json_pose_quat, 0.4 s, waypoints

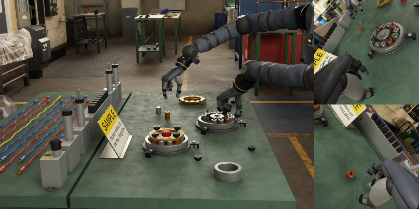R 654 -310 949, 0 0 -100, 94 35 0, 26, tips 15 18 124, 15 75 126, 6 44 74, -10 40 66, -21 40 59. L 453 80 957, 0 0 -100, -62 79 0, 18, tips 15 -24 124, 15 -70 126, 6 -43 74, -10 -40 66, -22 -40 59. Base. Camera 753 1590 1435, -2 -96 -27, -100 2 -3
{"right": {"position": [0.654, -0.310, 0.949], "rotation": [0.003, -0.572, -0.821, -0.001], "gripper": 0.026, "thumb": [0.015, 0.018, 0.124], "index": [0.015, 0.075, 0.126], "middle": [0.006, 0.044, 0.074], "ring": [-0.010, 0.040, 0.066], "little": [-0.021, 0.040, 0.059]}, "left": {"position": [0.453, 0.080, 0.957], "rotation": [0.001, 0.327, -0.945, 0.000], "gripper": 0.018, "thumb": [0.015, -0.024, 0.124], "index": [0.015, -0.070, 0.126], "middle": [0.006, -0.043, 0.074], "ring": [-0.010, -0.040, 0.066], "little": [-0.022, -0.040, 0.059]}, "base": [0.000, 0.000, 0.000]}

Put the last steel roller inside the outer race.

{"right": {"position": [0.713, -0.348, 0.914], "rotation": [0.001, -0.684, -0.730, 0.003], "little": [-0.021, 0.039, 0.060]}, "left": {"position": [0.454, 0.081, 0.957], "thumb": [0.016, -0.024, 0.124], "index": [0.016, -0.070, 0.126], "middle": [0.006, -0.044, 0.074]}}
